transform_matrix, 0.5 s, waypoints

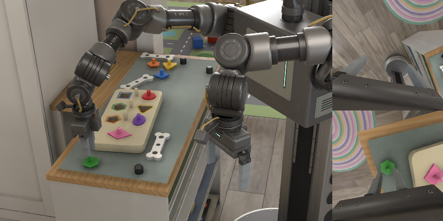R 662 -198 69, 0 0 -100, -72 -69 0, 31. L 540 330 259, 0 0 -100, 0 -100 0, 110. Base. Camera 1169 1142 1024, -44 -74 -51, -85 53 -4
right matrix: 0.692 -0.722 -0.003 0.662 -0.722 -0.692 -0.001 -0.198 -0.001 0.003 -1.000 0.069; gripper: 0.031
left matrix: 1.000 0.000 0.000 0.540 0.000 -1.000 0.000 0.330 0.000 0.000 -1.000 0.259; gripper: 0.110
base: 0.000 0.000 0.000

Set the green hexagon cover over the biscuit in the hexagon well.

right matrix: 0.691 -0.723 -0.002 0.662 -0.723 -0.691 -0.002 -0.199 0.000 0.003 -1.000 0.038
left matrix: 1.000 0.000 0.000 0.540 0.000 -1.000 0.001 0.330 0.000 -0.001 -1.000 0.259
